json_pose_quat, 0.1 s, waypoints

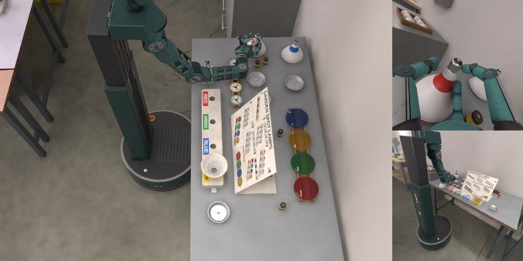R 573 338 98, 63 77 -5, 77 -63 1, 50, tips 0 -50 152, 16 9 153, -27 16 152. Base. Camera 349 -1113 1741, -5 47 -88, 100 5 -3
{"arm": {"position": [0.573, 0.338, 0.098], "rotation": [0.294, -0.653, -0.312, -0.624], "gripper": 0.050, "thumb": [0.000, -0.050, 0.152], "index": [0.016, 0.009, 0.153], "middle": [-0.027, 0.016, 0.152]}, "base": [0.000, 0.000, 0.000]}

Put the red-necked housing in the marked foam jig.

{"arm": {"position": [0.574, 0.341, 0.098], "rotation": [0.298, -0.656, -0.308, -0.621]}}
